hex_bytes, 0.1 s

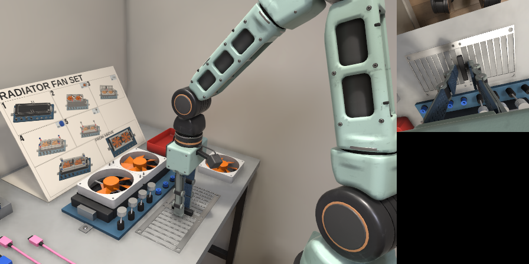R 4 478 589, 0 100 0, -44 0 -90, 27. Base. Camera 505, 4 42 91, 100 -9 0

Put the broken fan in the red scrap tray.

8018017F77FF7F27FB8E8800800800
